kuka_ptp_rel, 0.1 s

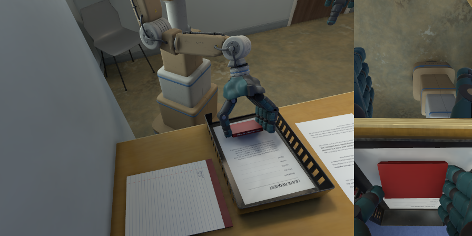R joints 9 7 86 -16 -74 -40, 545 -374 52, 37 -37 -85, 71 71 0, 105, tips 0 -67 180, 43 64 183, 14 64 183, -14 64 183, -43 64 183. L joints 50 13 58 15 -107 98, 653 242 223, 0 0 -100, 0 -100 0, 156, tips 0 97 180, 43 -93 183, 14 -93 183, -14 -93 183, -43 -93 183. Torso joints 630. Camera 661 -820 598, -48 48 -73, 80 58 -14

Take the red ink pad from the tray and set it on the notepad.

R: PTP_REL {A1 -0.78, A2 -1.01, A3 -0.17, A4 -2.80, A5 2.14, A6 1.02}
R: GRIP(89.9)
L: PTP_REL {A1 0.11, A2 -0.01, A3 -0.26, A4 -0.01, A5 0.12, A6 -0.03}
